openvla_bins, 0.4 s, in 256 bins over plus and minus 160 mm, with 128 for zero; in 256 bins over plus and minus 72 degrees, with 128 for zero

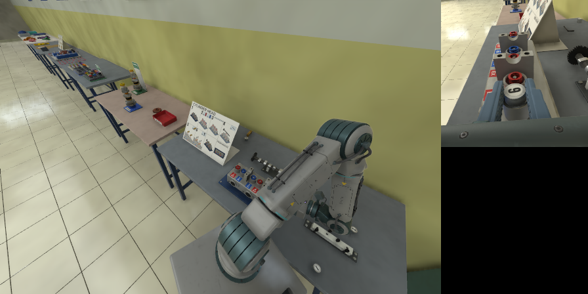R 277 214 686, -73 -28 62, 66 -53 54, 27. Base. Head -29 45. Camera 778, 0 -71 -70

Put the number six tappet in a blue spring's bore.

128 129 129 128 128 128 115 128 128 128 128 128
